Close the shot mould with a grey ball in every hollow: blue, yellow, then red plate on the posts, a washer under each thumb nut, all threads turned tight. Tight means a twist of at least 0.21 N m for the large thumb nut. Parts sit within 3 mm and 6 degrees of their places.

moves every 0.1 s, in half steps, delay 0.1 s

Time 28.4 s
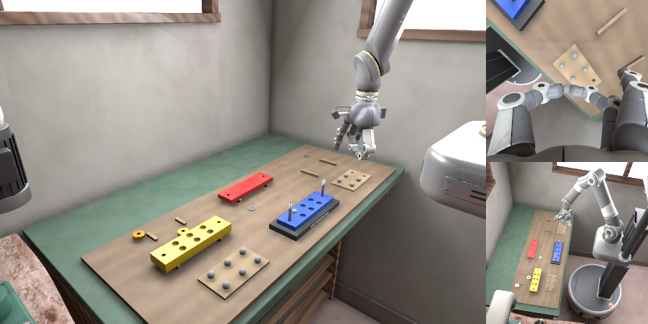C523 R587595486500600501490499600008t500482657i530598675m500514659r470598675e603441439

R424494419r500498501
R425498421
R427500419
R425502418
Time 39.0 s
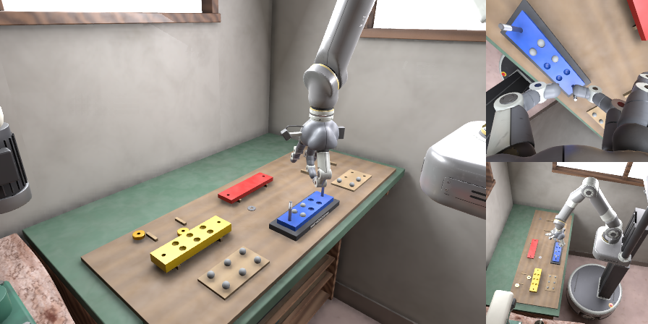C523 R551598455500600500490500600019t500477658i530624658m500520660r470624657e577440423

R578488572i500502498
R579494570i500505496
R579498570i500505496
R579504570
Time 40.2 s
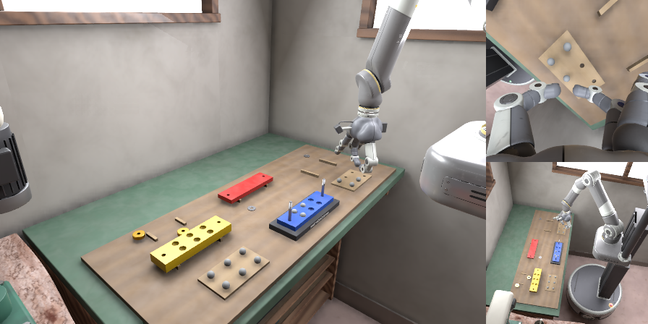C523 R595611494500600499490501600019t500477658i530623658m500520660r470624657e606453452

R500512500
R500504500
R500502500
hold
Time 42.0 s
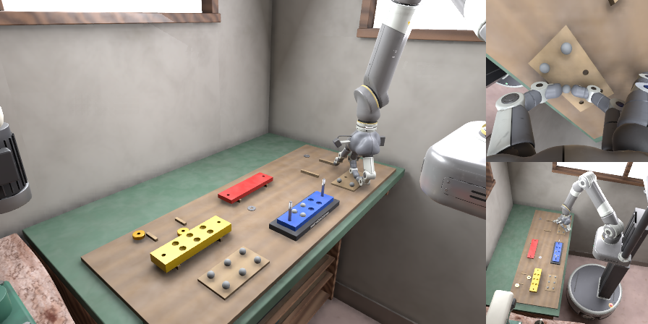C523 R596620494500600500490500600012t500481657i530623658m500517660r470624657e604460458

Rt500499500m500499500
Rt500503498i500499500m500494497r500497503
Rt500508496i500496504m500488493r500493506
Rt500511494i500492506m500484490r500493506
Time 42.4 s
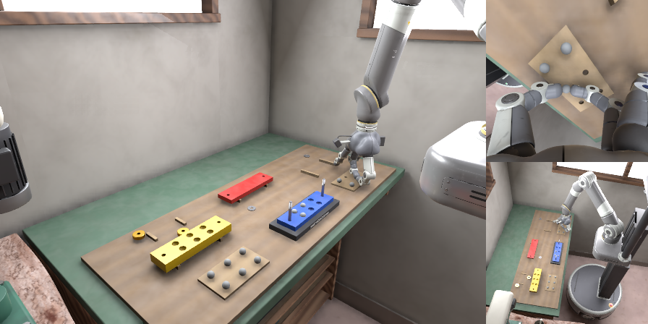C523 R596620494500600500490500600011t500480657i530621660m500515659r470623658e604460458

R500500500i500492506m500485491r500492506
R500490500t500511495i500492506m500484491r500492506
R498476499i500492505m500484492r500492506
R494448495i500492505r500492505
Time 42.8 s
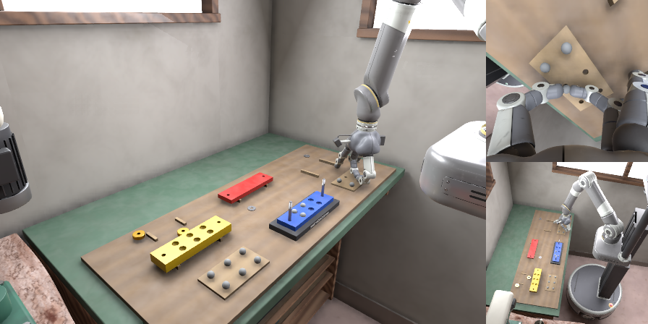C523 R596619494500600500491500600008t500482657i530612667m500514658r470613666e604459457

R489426488i500493504m500483491r500492505
R474420471i500492504r500492505
R460426457i500493504r500492504
R446440446i500494503
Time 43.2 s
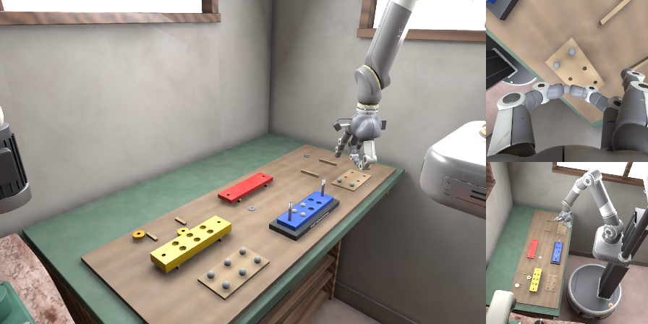C523 R591604490500600501490499600008t500483657i530602673m500514659r470604672e604448447

R438456436i500495503r500496502
R433472430r500495502
R432484428
R430492427
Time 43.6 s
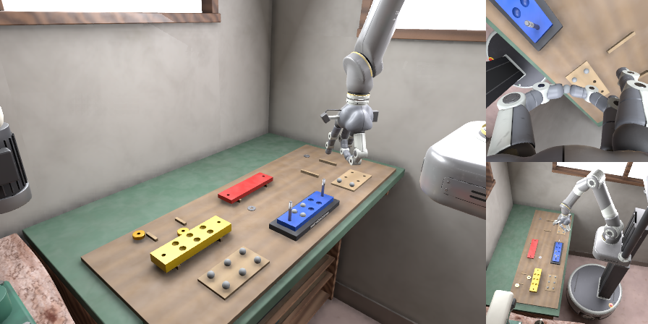C523 R578595475500600501491499600008t500483657i530597676m500514659r470597675e598439434

R432498426
R432504426
R430508427
R432514428
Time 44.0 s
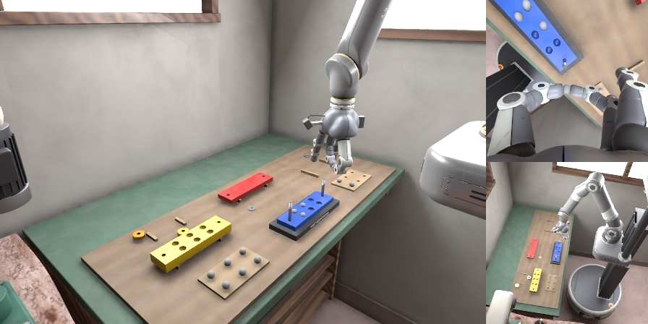C523 R561595457500600500491500600008t500483657i530596676m500514659r470595676e586437423

R433524430
R440542435
R449556445
R470562467
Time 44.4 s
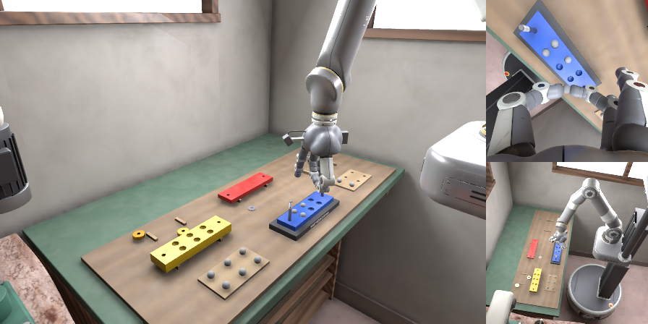C523 R547604443501600500491500600008t500483657i530596676m500514659r470595676e572442420

R487558487
R497540497
R501524498t500508496i500501499m500487493
R501512498t500503499i500500499m500495498
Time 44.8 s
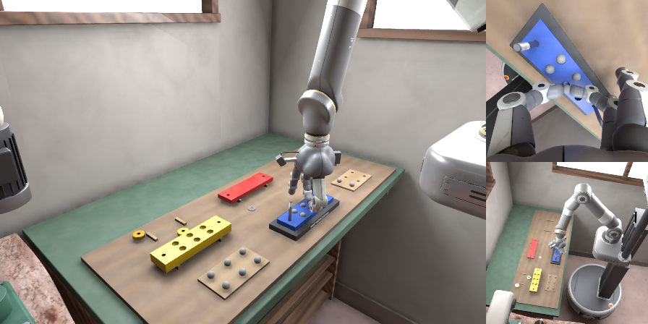C523 R546613441501600500490500600008t500483657i530596676m500514659r470595676e566448423

R500506500t500499500i500500501m500501500
Rt500498500i500500501m500502500
Rt500497499m500503499
Rt500496499i500499500
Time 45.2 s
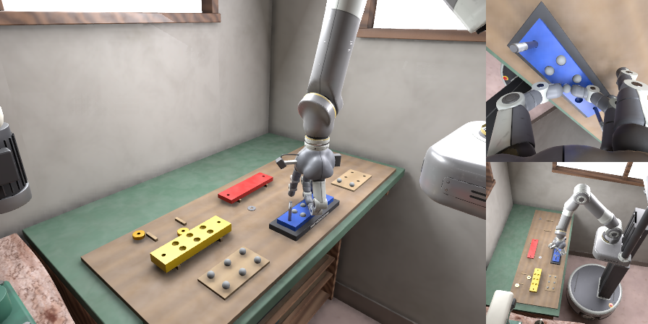C523 R546614441500600500490500600013t500481657i530597677m500517660r470596676e565449424

Rm500502500
Rt500499500
hold
hold
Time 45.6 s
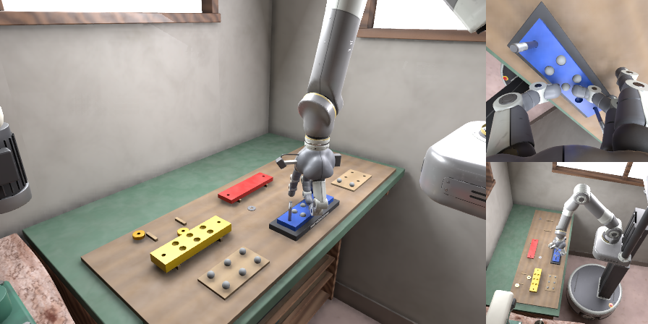C523 R546614441500600500490500600017t500478656i530596677m500519659r470596676e565449424

Rr500498501
hold
hold
hold
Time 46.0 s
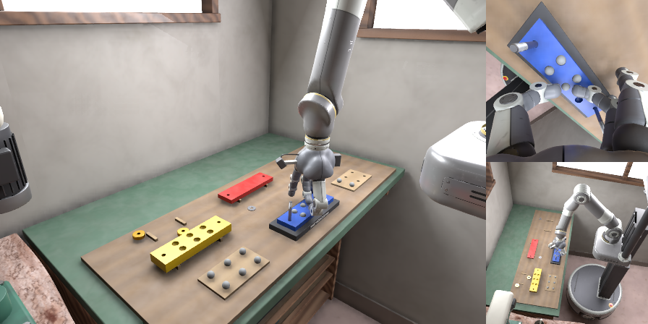C523 R546614441500600500490500600017t500478657i530596676m500519659r470595676e565449424

Rr500498501
hold
hold
hold
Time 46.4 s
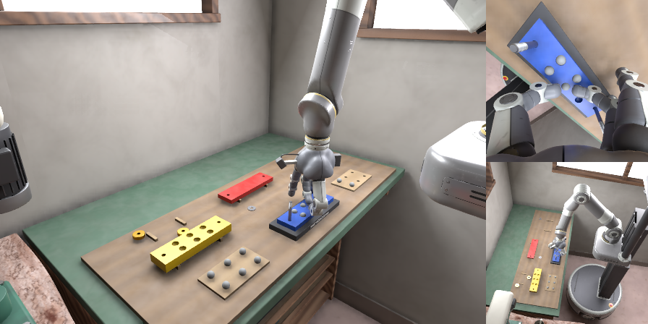C523 R546614441500600500490500600017t500478657i530596676m500519659r470595676e565449424

R503482500
R505460504
R515438523
R528430544i500513493m500501500r500514493e571454496
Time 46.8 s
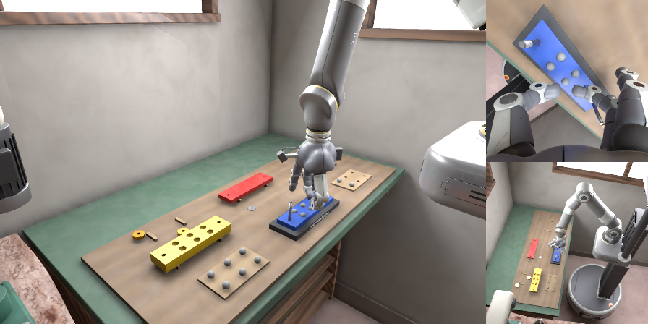C523 R546608442500600500490500600017t500478657i530596676m500519659r470594677e568446422

R543442567t500499501i500516491r500520489
R554462583i500515491m500502500r500520488
R554480589i500510493m500501501r500516489
R557492588i500507494r500512491
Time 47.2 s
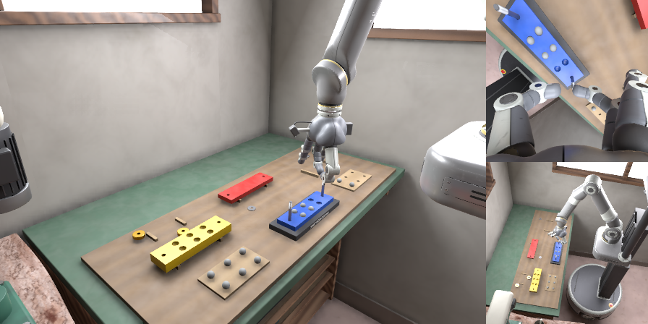C523 R558597460500600500490500600019t500477657i530613667m500520660r470616664e585439426

R558498590i500505496r500508493
R558504590i500505496
R557516588i500506495r500502498
R555528584r500503497
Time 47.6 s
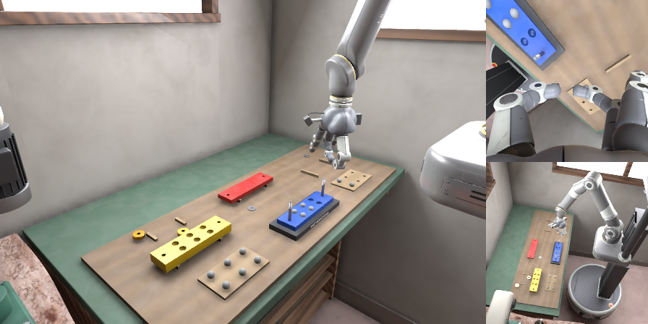C523 R569597477500600500490500600020t500477658i530616664m500520660r470620661e591441434

R547544572i500505496r500503497
R537558556r500505496
R522556533i500505496r500503497
R510542513i500505495
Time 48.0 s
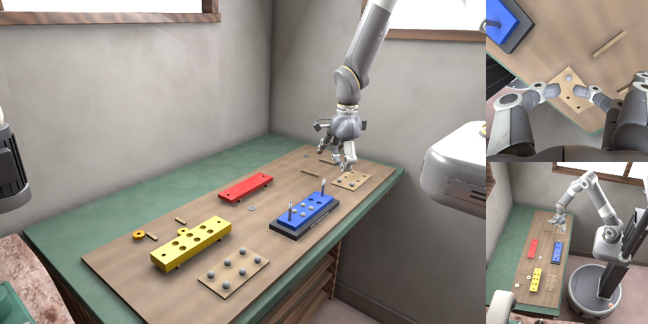C523 R578608491500600499490501600020t500477658i530620661m500520660r470621661e596450447

R503526503r500505496
R500514500i500504496r500503497
Ri500503497
R500502500i500503497r500505496
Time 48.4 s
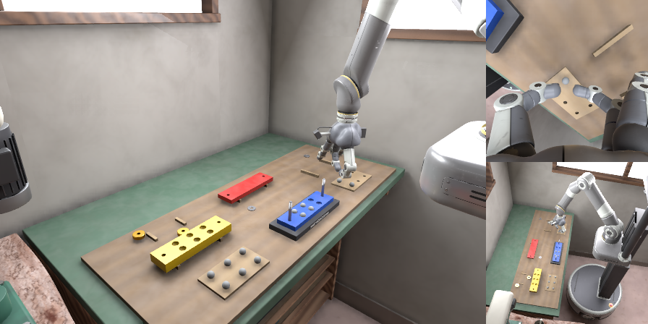C523 R579613492500600500490500600020t500477658i530621661m500520660r470620661e595455451

Ri500503497r500505496
Ri500503497
Ri500503497r500503497
Ri500503497
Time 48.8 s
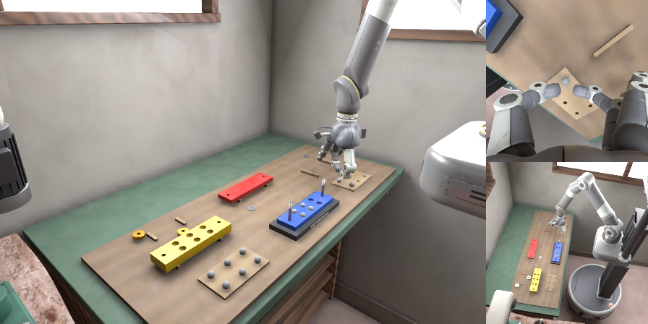C523 R579613492500600500490500600020t500477658i530618663m500520660r470624658e595455452

R500502500i500506494
R500510500
R500520497
R500528497
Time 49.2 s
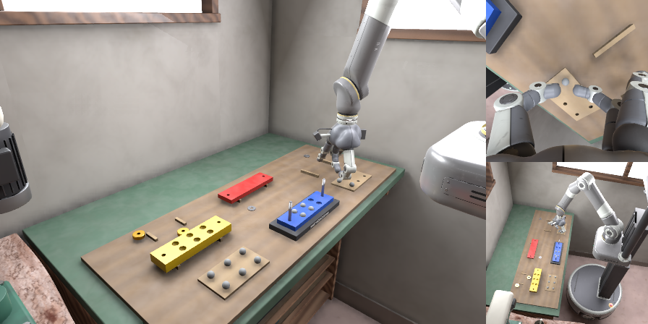C523 R579615492500600500490500600020t500477658i530618662m500520660r470625657e594457453

R500528500
R502522501
R500514500
hold
